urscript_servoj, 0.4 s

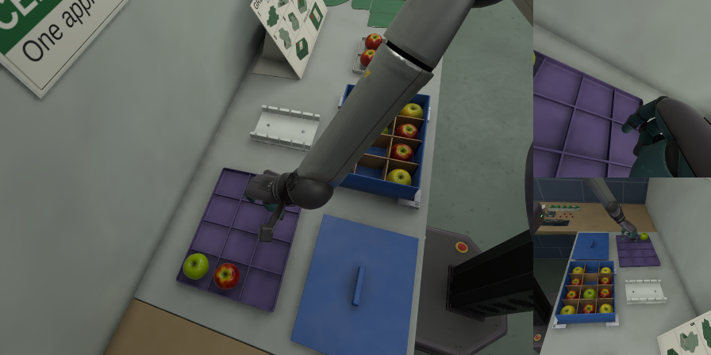R joints 3 62 31 92 -107 40 115, 626 138 120, 1 -1 -100, 96 -27 1, 46, tips 15 5 125, 15 89 126, 6 43 74, -10 40 66, -21 39 59. Torso joints 868. Base. Camera 451 376 770, 27 -42 -87, -94 -33 -13
servoj([0.0547, 1.0837, 0.5389, 1.6059, -1.8644, 0.7042, 2.0145])
rq_move(133)
set_thumb([0.015, 0.005, 0.125])
set_index([0.015, 0.089, 0.126])
set_middle([0.006, 0.043, 0.074])
set_ring([-0.010, 0.040, 0.066])
set_little([-0.021, 0.039, 0.059])
set_torso([0.868])
set_base([0.000, 0.000, 0.0000])

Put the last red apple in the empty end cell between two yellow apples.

servoj([-0.1242, 1.2183, 0.6053, 1.3074, -1.7258, 0.7462, 1.7626])
rq_move(132)
set_middle([0.006, 0.043, 0.073])
